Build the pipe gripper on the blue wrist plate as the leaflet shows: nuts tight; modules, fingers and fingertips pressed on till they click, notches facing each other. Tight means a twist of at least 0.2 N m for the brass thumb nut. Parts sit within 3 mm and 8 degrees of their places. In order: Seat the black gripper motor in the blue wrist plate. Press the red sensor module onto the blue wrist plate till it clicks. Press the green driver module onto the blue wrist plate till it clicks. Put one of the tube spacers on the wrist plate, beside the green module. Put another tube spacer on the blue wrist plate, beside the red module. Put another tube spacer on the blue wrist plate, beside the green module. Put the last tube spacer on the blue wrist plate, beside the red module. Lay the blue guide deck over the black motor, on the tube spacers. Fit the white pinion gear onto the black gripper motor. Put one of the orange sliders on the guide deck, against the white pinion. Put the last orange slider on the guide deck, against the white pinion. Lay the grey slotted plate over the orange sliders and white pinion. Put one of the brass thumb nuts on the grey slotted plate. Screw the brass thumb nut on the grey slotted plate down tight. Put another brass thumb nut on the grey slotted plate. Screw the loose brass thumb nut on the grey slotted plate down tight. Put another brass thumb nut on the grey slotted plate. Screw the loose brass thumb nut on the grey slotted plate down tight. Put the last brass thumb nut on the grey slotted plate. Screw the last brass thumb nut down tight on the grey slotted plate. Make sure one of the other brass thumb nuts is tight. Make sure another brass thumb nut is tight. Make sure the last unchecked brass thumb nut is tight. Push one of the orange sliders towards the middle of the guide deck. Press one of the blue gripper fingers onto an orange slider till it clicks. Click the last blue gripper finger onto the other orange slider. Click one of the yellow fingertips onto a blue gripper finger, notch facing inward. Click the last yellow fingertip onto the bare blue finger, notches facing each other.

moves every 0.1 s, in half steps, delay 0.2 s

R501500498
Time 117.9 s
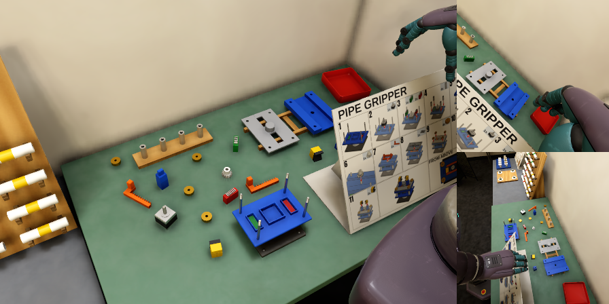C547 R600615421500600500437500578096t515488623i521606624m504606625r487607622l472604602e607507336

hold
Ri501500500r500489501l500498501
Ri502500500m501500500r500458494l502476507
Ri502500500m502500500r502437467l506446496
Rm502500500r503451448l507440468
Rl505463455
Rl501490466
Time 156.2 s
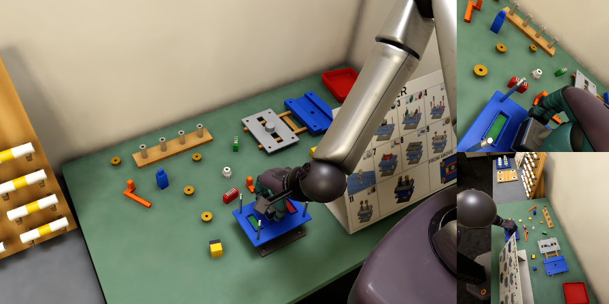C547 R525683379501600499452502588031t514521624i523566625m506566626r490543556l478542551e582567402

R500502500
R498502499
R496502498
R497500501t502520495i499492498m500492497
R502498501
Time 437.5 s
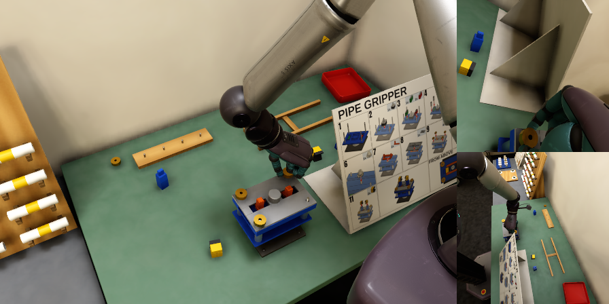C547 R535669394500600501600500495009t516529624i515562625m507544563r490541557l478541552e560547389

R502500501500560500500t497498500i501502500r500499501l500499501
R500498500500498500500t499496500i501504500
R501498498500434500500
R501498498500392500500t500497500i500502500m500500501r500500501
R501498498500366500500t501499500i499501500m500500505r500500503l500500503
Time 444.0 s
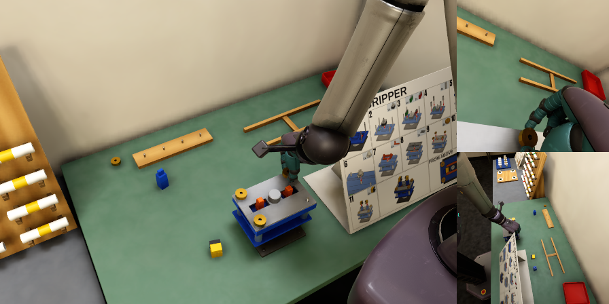C547 R535669395500600500491500600008t513530623i520561624m506543572r490540564l479539557e564535381

R504498495498650499500t510532486i505473487m500500497r500500497l500500498
R502498496498650499500t508528489i504477490m500500497l500500498
R501498498498650499500t506523492i503481493m500500497r499501497l500500498
R501500498498652499500t505519493i502484494m500500497l500501498
R501500498498652499500t505517495i502486495m500501498
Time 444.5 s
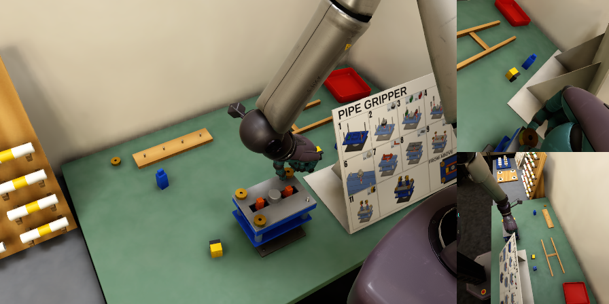C547 R535669394499600501584500555008t514529624i516562624m506543566r491540559l479539554e556541383

R502500501497650501500t504514496i502488496r500501499l500501499
R502498501499638502500t501506499i501494499
R501498503499618502500t499500500i499500500m500499501r500500501l500499501e561532536
R502498501500566500500t499498500i500502500r500499501l500499501e552530530
R502500501498504499500t500496500i500504500
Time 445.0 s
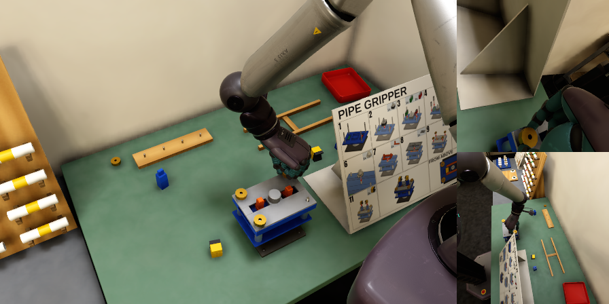C547 R535669394500600501594500467009t516529624i516563625m506544563r490541557l479541551e561548390

R502500501500440500500
R501498498500396500500i500501500m500500501
R501498498500368500500i500501500m500500505r500500502l501500502
R501498498500356500500i500501500m500500506r500501505l501499505
R500498500500352500500i500502500m500500505
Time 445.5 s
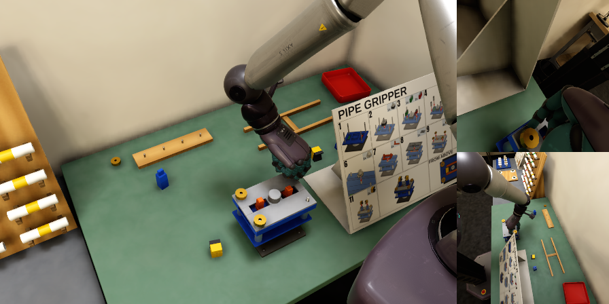C547 R535669394500600500590500457015t515525624i515567625m506543565r490540558l478540552e565551393

R500498500501350498500m500500505r500500504l500500503
R501498498503350499500m500500502l500500503
R501498498503350499500m500500502r500500502l500500502
R501498498500350500500m500501502r500500502e518456475
R502498496500350500500
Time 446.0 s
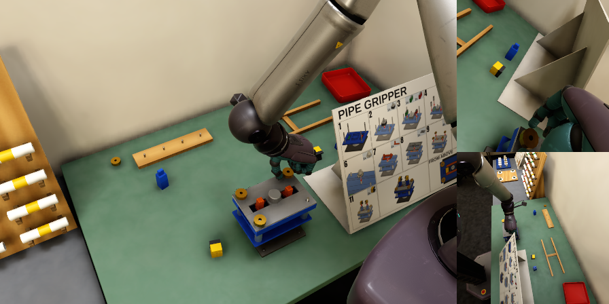C547 R535669395500600500586500552017t515524624i516569625m506543572r490541564l479539558e559543386

R502498495500352500500e554468496
R501498492500354500500
R503498493500366500500t500499500i500497500e589484511
R503500493500384500500e595490514
R507500494500432500500i500497500e563496511
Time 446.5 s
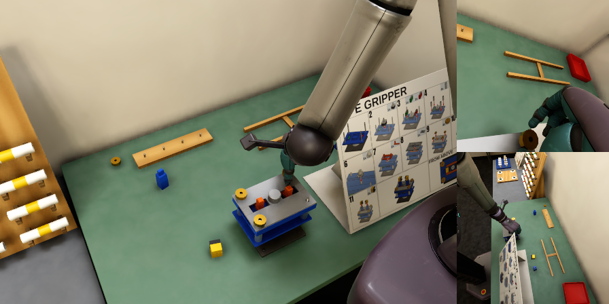C547 R535669395500600501502499600017t515524624i516569625m506544574r490541566l479539559e565536383

R506500496499492502500i500497500
R503498499499554502500i500497500
R500500500499600502500t500504499i500497499e422508487
R500498500500626500500t501519496i502484495m500500498r500500498l500501499
R503498497500640500500t503533489i505471487m500500497r500500497l501500497e423522492
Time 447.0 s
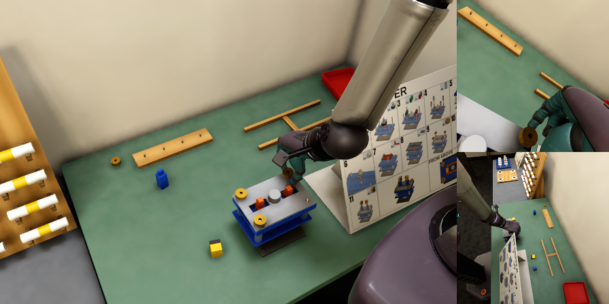C547 R535669394500600500465500593016t515523624i516565625m506544574r490541566l479539559e573535384

R504498495501648498500t505538483i506466482m500500497l501500497
R504500495499650497500i506468483m500500497r500500497l501501497
R502498495498652499500t506538483i507467483m500500497r500500497l501500498e474544523
R502500495498652499500t506535484i505469484m500500497r500500497l500500498
R502500495498652499500t506531488i505472487m500500497r500500497l500500498
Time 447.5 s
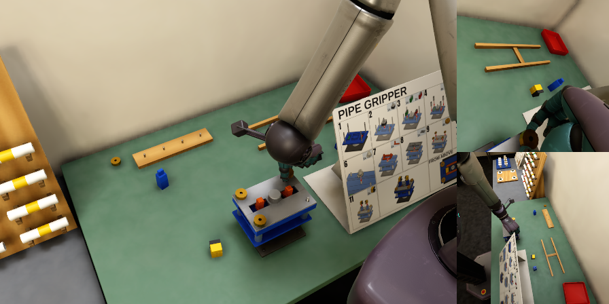C547 R535669395499600501552500585008t514528623i517560624m507544571r490540562l479539556e559539383

R502500496498650499500t505526491i504476490m500500497l500500498
R502500496497650501500t505522493i503480492m500500497r500501497l500501498
R502500496497650501500t504518495i503483494m500500497
R501500498499642502500t501510497i501491497m500500499r500500499
R500500500499624502500t499500500i499500500m500500502r500499502l500499501
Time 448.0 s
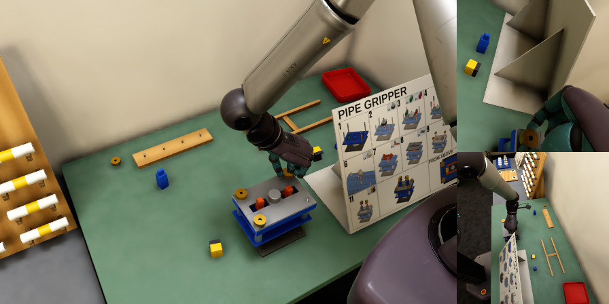C547 R535669394500600501600500501009t515529624i516561625m507544566r491541558l479540553e560547389

R500500500499594502500t499498500i499502500m500500502
R500500500497556501500t500496500i500503500r500500501
Ri500503500
hold
Ri500501500
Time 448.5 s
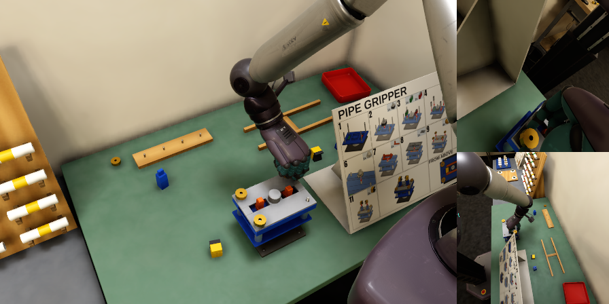C547 R535669394500600501572500430013t514526624i515565625m507544566r491540559l478539553e568552394

Rm500500502r500500502l501500502
Ri500501500m500498504l500500503
R501498498502486501500i499502500m500498504
R501498498502460501500m500499503r499500502
R502498496502424501500m500500502l500500502
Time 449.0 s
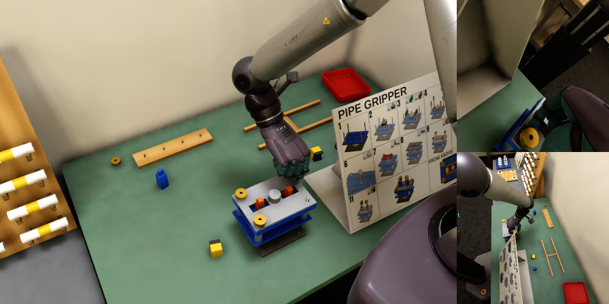C547 R535669394500600500569500428016t515524624i516567625m507543569r491540561l479539555e569552394

R502498496501392498500t500500501m500500502r500500502
R501498498501370498500r500500502
R500498500501358498500m499501502r500500502l501500502
R500498500501352498500r500500502
R501498498501350498500r500500502
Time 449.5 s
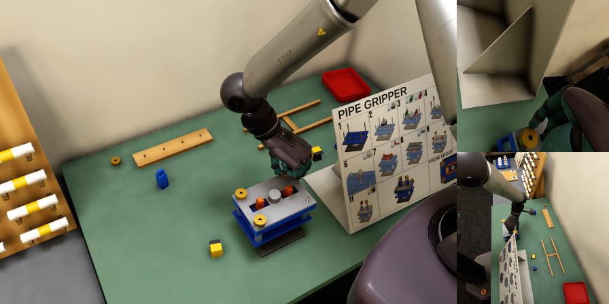C547 R535669394499600500598501479016t514524625i515569625m507542572r490540563l478539558e563550391

R501498498501350498500m500501501l500500501
R501498498500350500500r500500501
R501498498500350500500
R502498496500350500500e531460481
R502498495500352500500
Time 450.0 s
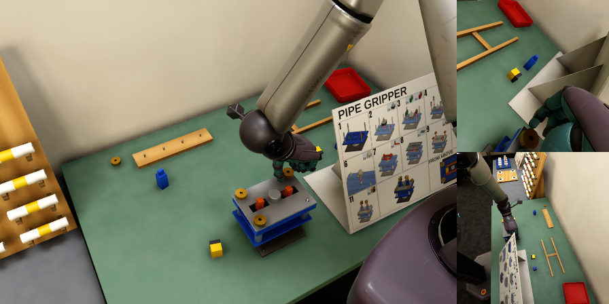C547 R535669395500600500569500572017t515524625i515569625m506543574r490540566l479539560e558541384

R503498493500354500500
R503498493500364500500t500506500i500496501e585482510
R504498491500378500500e596490516
R505498494500418500500t500506500i500495500e575496514
R506498496501480503500t501507498i501494498l500500499e522500505
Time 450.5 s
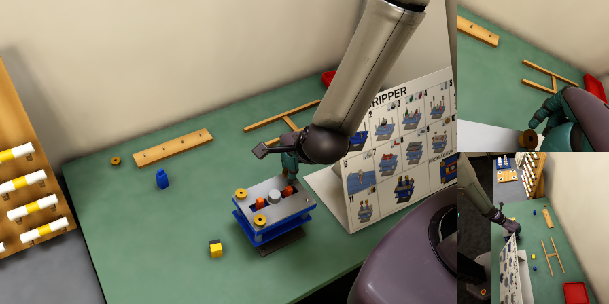C547 R535669395501600500479500598014t515526625i515568626m506543574r490540566l479539560e567535382

R504500500501542503500t500503499i500497499l501500500
R502500501499592502500i500497500e427506487
R502498501500622500500t500505499i501495499
R503498499500638500500t502514497i502489497m500500498r500500498l500500498e420518488
R503498497500646500500t504520494i502485495m500500497r500500497
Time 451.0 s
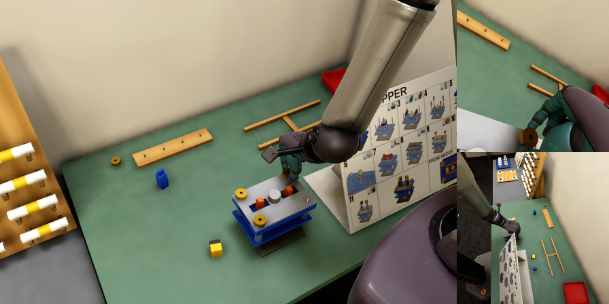C547 R535669394500600500483500599010t514528625i515564626m506543574r490540566l479539560e570535383

R502500496500650500500t504517495i501489496m500500497r500500497l500500497
R502500496498652499500t505515496i501492497m500500497r500500497e471542520
R502498496498652499500t504513497i501493498m500500497r500500497l501501498
R502498496498652499500m500500497r500500497l501501498
R501498498498650499500t504516495i501490497m500500497r500500497l500501498
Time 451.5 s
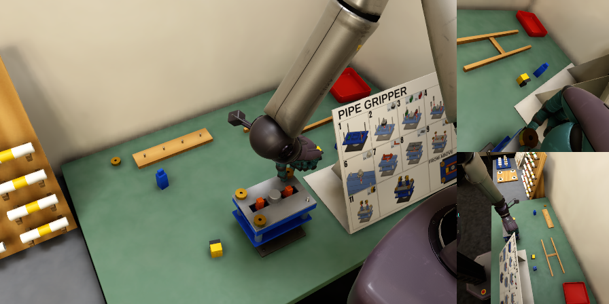C547 R535669394499600501573500569009t514529625i515562625m506544570r490540562l479539556e557539383

R501498498498652499500t504514496i501490497m500500497l500500498
R503498499497652501500t504513496i501491497m500500497r500501497l500500498
R502498501499644502500t502508498i501494498m500500499r500500499l500500499
R502498501499628502500t500501500i500499500m500500501r500500501l500500501
R502498501498590499500t499498500i500502500m500500502
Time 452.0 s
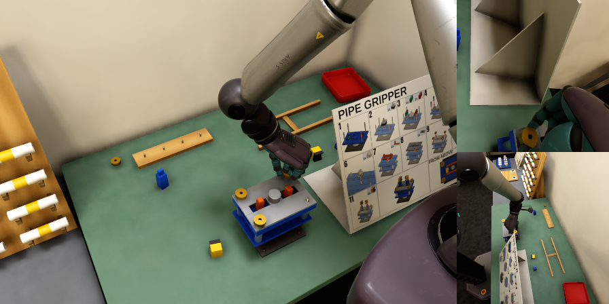C547 R535669394500600501597500474009t515529624i515563625m506544565r490541558l479540553e560548389

R502498501498528499500t500496500i500503500
R503500499500466500500t500496500i500504500
R501500498500410500500i500502500
R501498498500378500500t501499500i500501500m500500502r500500502l500500502
R501498498500360500500i500501500m500500505r500500504l500500503
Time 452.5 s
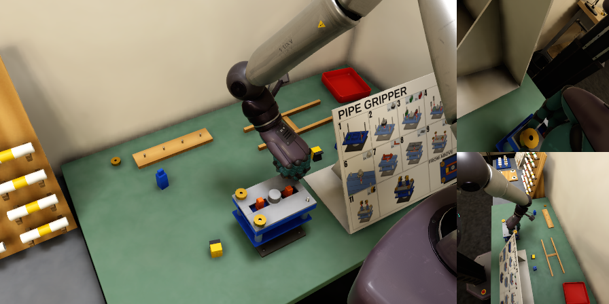C547 R535669394500600500583500445016t514525625i515568625m506544567r491540559l479540554e565551393

R501498498500354500500m500500505r500500504
R500498500500352500500m500500504r499501503l500500502
R500498500501350498500r500500502l500500502
R501498498501350498500m500500502r500500502
R501498498503350499500e509456471
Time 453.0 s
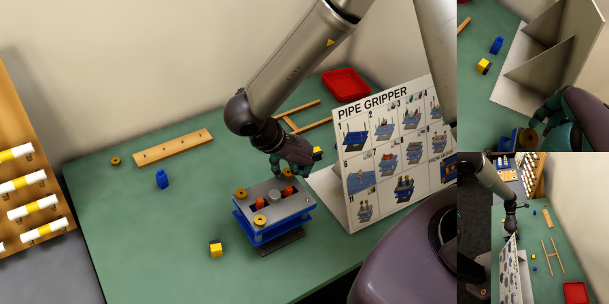C547 R535669394500600500594500535017t515525624i515569625m507543573r490541564l478540557e558545387

R502498496500350500500l501499501
R500498496500350500500
R501498492500352500500e571476508
R503498493500360500500t500506500i500496500e596488521
R506500492500376500500t500501500e605494525
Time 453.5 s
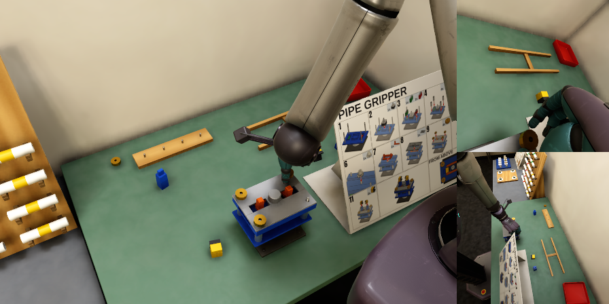C547 R535669395500600501519499598017t515524625i515569625m507543574r490540566l479539559e560536381

R505498494499408502500i500496500
R504498495499468502500t500503499i500499499
R503498499499530502500t501514497i501489497m500500498r500500499l500500499
R500500500499584502500t502526491i503477491m500500497r500500497l500500497e432508489
R500500500502618501500t503528489i505473489m500500497
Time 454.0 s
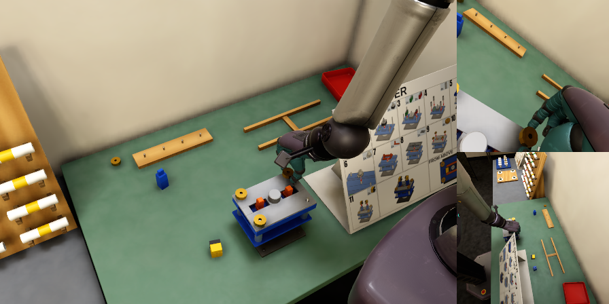C547 R535669394500600500458500591011t515528624i515566625m507543574r490540566l479539559e575534384

R502498501502636501500t505531487i505473488m500500497r500500497l501500497e419520490
R503498499501646498500t506533486i505472487m500500497r500500497
R503498497500650500500t507534485i506472487m500500497l501501498
R503500497498650499500t507531487i503475489m500500497r500500497l500500498e469540519
R503500497498650499500t509527489i503479491m500500497l500500498
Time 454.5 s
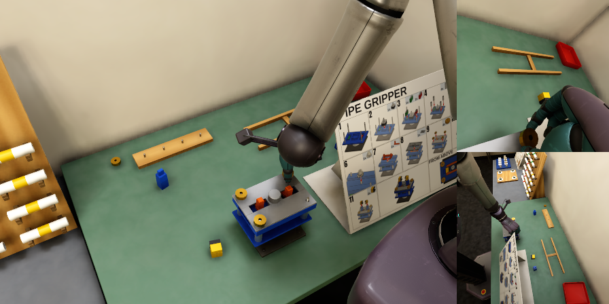C547 R535669394499600501536500593007t511530624i517562624m507543569r491540561l479539555e561537382

R503498497498652499500t508524491i502482493m500500497r500501497l500500498
R503500499498652499500t510521493i499483494m500500497l500501498
R503500499498652499500m500501498
R503500499497652501500t508521493i502484494m500501498r499501499l500501499
R503500499499648502500t504514496i502489497
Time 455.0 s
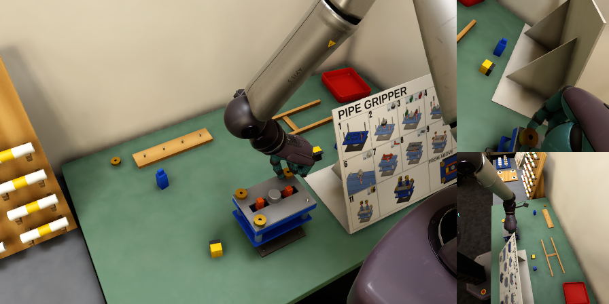C547 R535669394500600501598500519008t514530624i516563625m507544564r491541557l479540552e558545387

R502500501500632500500t499504499i500497499m500499500r500500501
R502498501498602499500t497499500i500501500m500499501r501499501l500499501
R502500501498540499500t498497500i500503500
R503498499499478502500t500497500i500504500
R501500498499420502500
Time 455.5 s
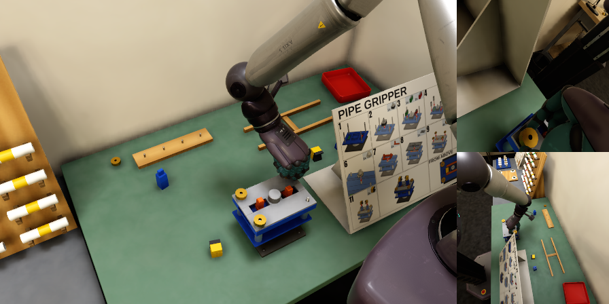C547 R535669394500600501577500437011t513528624i515564625m507544564r491541558l478540552e565551393

R501498498500382500500t501497500i500501500m500500502r500500501l500500501
R501498498500362500500m500500504r500499502
R500498500501354498500m500500505r499500503l500500503
R500498500501352498500i500501500m500500506r499500504l500500503
R500498500503350499500t501500500m500500502r499500504l500500503
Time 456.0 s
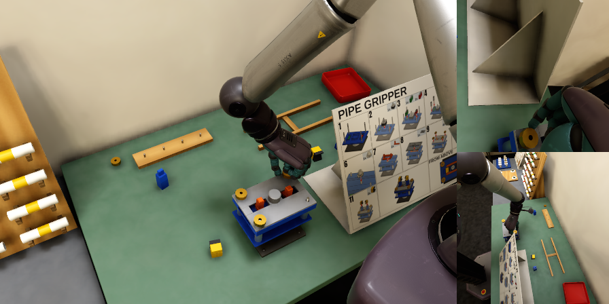C547 R535670394500600500600500491016t514524624i515567625m507543567r491540559l478540553e561549390

R501498498503350499500m499500502r500500504l500500503
R502498496500350500500m499500502r500500502e508456468
R502498496500350500500r500500502
R502498496500350500500m500500502l501500501e541466488
R502498495500354500500m500500502
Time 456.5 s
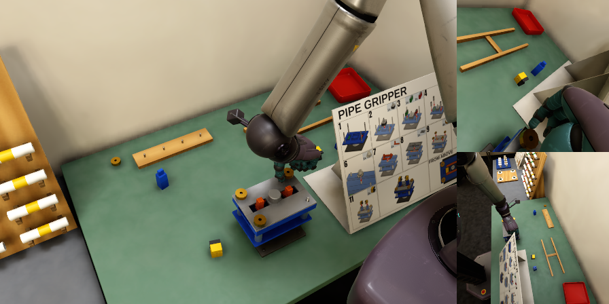C547 R535669395500600500560500580017t515524624i515569625m506543572r490540565l478540558e557540383

R501498492500358500500t500504500i500497500l501499501e580480512
R504498491500372500500m500501501e591488517
R505498494500392500500t500504500e593494518
R506500496500428500500t500504500i500497500
hold
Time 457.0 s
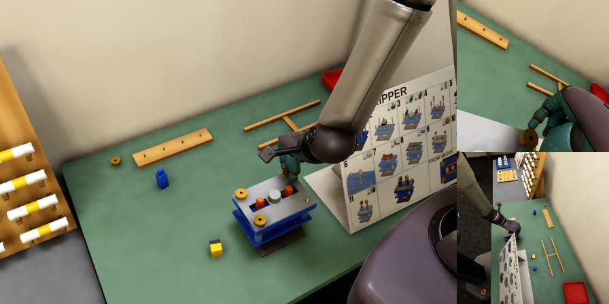C547 R535669394500600500469500595013t515527624i516567625m506543574r490540566l479539559e568535383

Rt500505499i501495499
Rt501520493i503479493m500500498r500501498l500500498
Rt503533485i506467485m500500497r500500497
Rt503535484i506466483m500500497r500500497l501500497
R503498499500504500500m500500497r500500497
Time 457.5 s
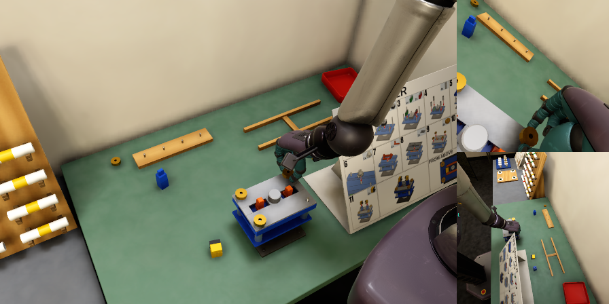C547 R535669394501600500448500585009t516530624i516565625m506544573r490540565l479539558e577534384

R504498502500528500500t502532486i506467485m500500497r500500497l501501498
R504498502499556502500t501530487i505470486m500500497r500500497l500500498
R504498502500592500500t501528489i505472488m500500497r500500497l500500498e421504485
R504498502502618501500t500524491i502476491m500500497l500500498
R505498502503634499500t501522492i502478492m500500497r500501497l500501498
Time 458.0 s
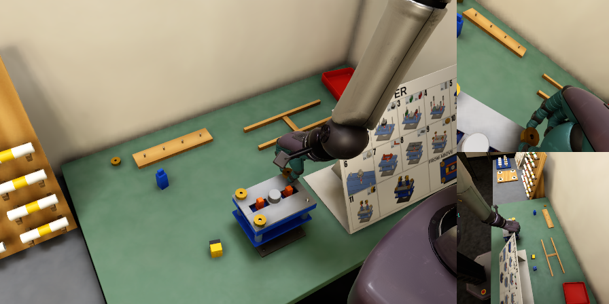C547 R535669394500600500462500593007t516531624i518564625m506544568r490540560l479539554e574534384

R506498501501644498500t501522492i504480493m500500497l500501498e427522491
R507498499501648498500t500520493i503483494m500501498
R506500496498650499500t500518494i502487495m500501498r499501499l500501499
R506500496498650499500t501517495i501488496
R505500494498650499500r500501499l500501499
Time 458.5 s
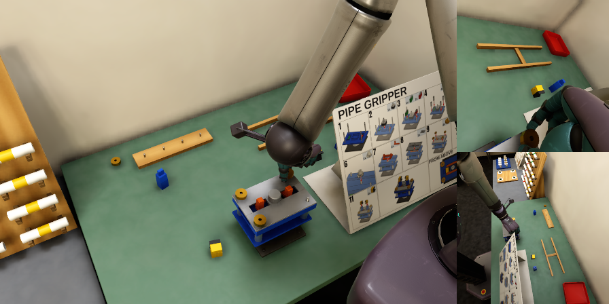C547 R535669395499600501550499586009t515529624i516562625m506545563r490541557l479541552e559537381

R505498494498650499500t502521493i503484494r500502499
R502498495497650501500t502523492i503482493
R502500495497650501500t501524492i502481493
R502500496497648501500t501520494i501484495
R502498496497634501500t500508498i501494498
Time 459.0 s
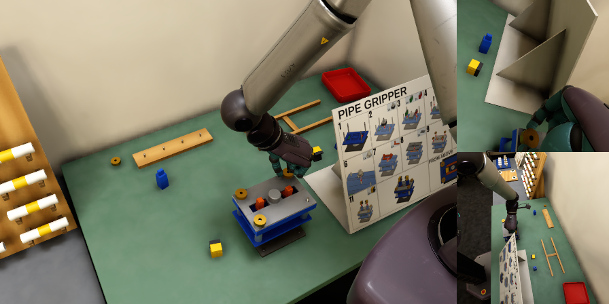C547 R535669395500600501600500502009t516529624i517563625m506545563r490543556l478542551e557545387

R500498496497610501500t500499500i501501500
R500498496497552501500t500497500i501503500
R499500497500490500500
R500500500500428500500t500499500
R500500500500388500500
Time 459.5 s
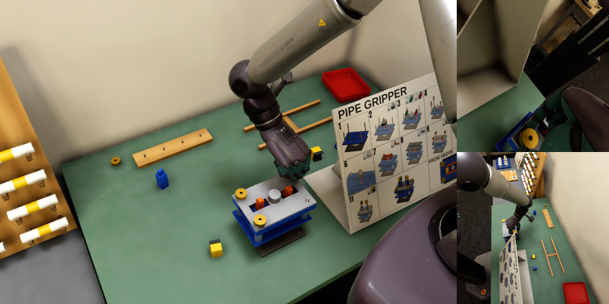C547 R535669394500600500576500435014t516526624i516565625m506545562r490543556l478542551e565550393

R501498498500364500500i500499500
R501498498501354498500
R500498500503350499500t500499500i500501500m500499504r500499502l501498502
R500498500501350498500l500499503
R500498500500350500500l500499503
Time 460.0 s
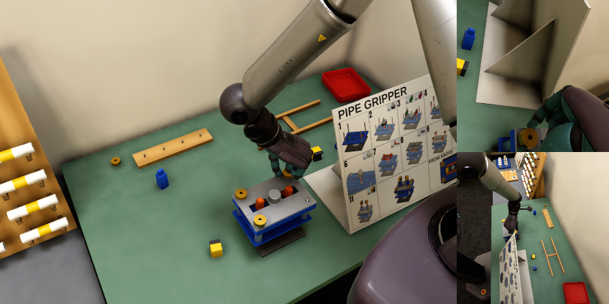C547 R535670394500600500600500507014t516526624i517565625m506545563r490543556l478542551e559547388

R501498498500350500500t499499500r500500502e505458469
R502498496500350500500i499500500m500500501
R502498496500350500500i499501500m500500503r500500502l501500502
R501498494500350500500m500500504r500500502e557474499
R501498492500354500500t499504500i499499501m500500507r500498507l501499505e588486518
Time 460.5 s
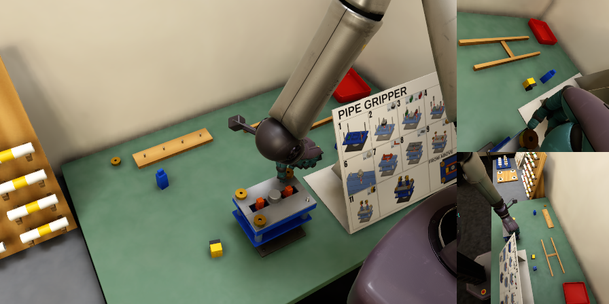C547 R535669395500600500547500588016t516524624i516567625m506544567r490542559l478540554e557538382

R504500491500368500500t499505500i499497501r500498506e603494524
R505498494500388500500t500505500i500496500e600496521
R506498496500442500500t500506498i501494498
R505498498501504503500t501515495i502486495m500500497r500500497l500500498
R503500499501564503500t502523492i504478492
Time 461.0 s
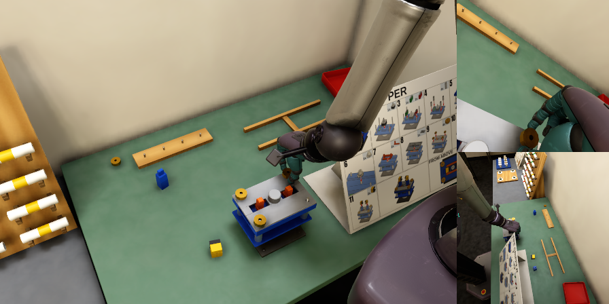C547 R535669394501600500460500592012t516528625i515565626m506544574r490540566l479539559e572535383

R500498500501606503500t503528489i505472488m500500497r500500497l501500497e419510486
R500498500500630500500t504532486i505469485m500500497r500500497
R503498499500642500500t505533486i505470486m500500497r500500497l501501498e425520491
R503498497500648500500t504531487i505473488m500500497r500500497l500500498
R502498496500650500500t504528489i504477490m500500497r500500497l500500498
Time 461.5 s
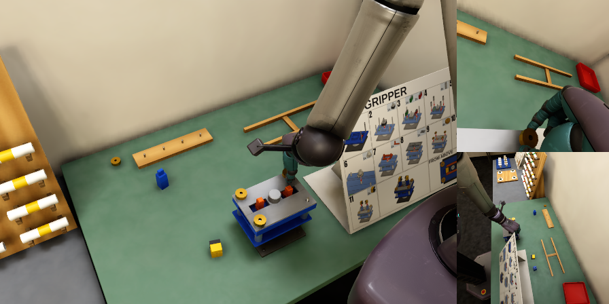C547 R535670395499600500509500600008t515529624i516562624m507544570r490540562l479539556e565536382

R502498496498650499500t504525491i503480492m500500497l500500498
R502498496498650499500t504521493i503483494m500500497r500501497l500501498e494548532
R502500496498650499500t504518494i503486495m500500497l500501498
R501500498498652499500t503516495i502487496
R501498498497652501500t503515496i502488496m500501498r499501499l500501499
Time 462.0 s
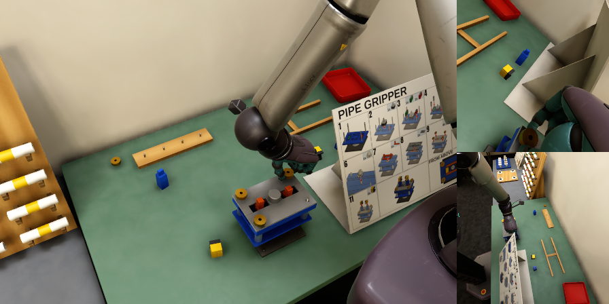C547 R535670394499600501584500555009t515529624i515562625m507544565r490540558l479540553e557542384

R503498499497652501500t502515496
R502498501497638501500t501507498i501494498m500501500r500501500
R502500501497618501500t499500500i500501500m500499501r501499500l500499500
R502500501500566500500t500498500i500503500
R502498501500504500500t500497500i500503500
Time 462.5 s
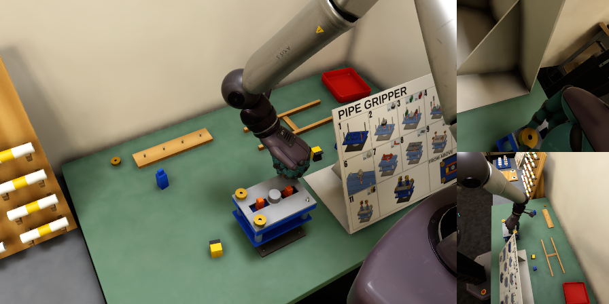C547 R535670394500600501591500458010t515529624i516563625m507545563r490541556l478541551e563550392

R501500498500440500500
R501498498500394500500
R501498498500368500500
R500498500500356500500
R500498500501352498500i500501500m500500504r500499502l500500503
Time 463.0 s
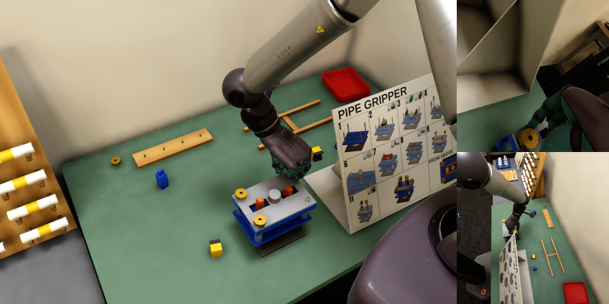C547 R535670394500600500594500465015t515525624i516567625m507544564r491540557l478540551e563550392

R500498500501350498500t500499500m500499506r499501504
R501498498501350498500i499501500m500500506r499501504
R501498498500350500500r500500503l501500502
R501498498500350500500r500500502
R502498496500350500500i500501500m499500502r500499503l500500502e531462481
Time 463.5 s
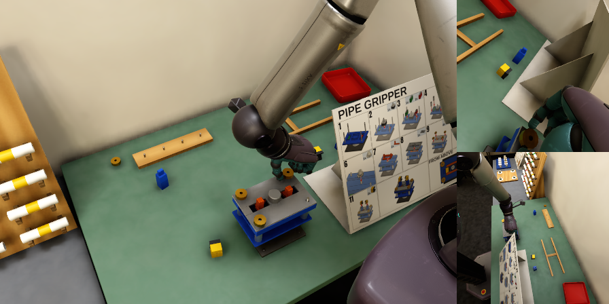C547 R535670395500600500580500560016t515525624i515568625m507543570r490541561l478540554e557543385

R501498494500352500500r500500502l500500502
R501500492500354500500m500500503r500500504l500499504e584482513
R503500493500366500500t500504500i500497500l501499503e599490523
R506500492499382502500m500500502
R505498494499430502500t500504500
